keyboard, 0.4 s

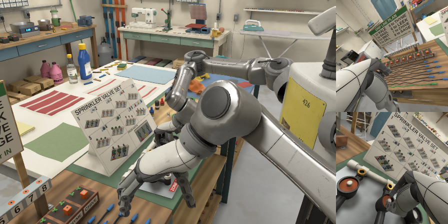R -14 656 932, -1 100 0, -85 -1 52, 8, tips 16 34 134, 17 67 135, 7 48 68, -11 46 60. L -14 388 382, 0 100 0, 100 0 4, 104, tips 9 10 133, 25 -112 135, 7 -113 135, -11 -113 131. Base. Camera 1567, 0 46 89, 100 -1 0

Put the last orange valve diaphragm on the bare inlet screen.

R> d1 r18 w2 z2 thumb 0 -1 0 middle 0 -1 5 ring 0 -1 6
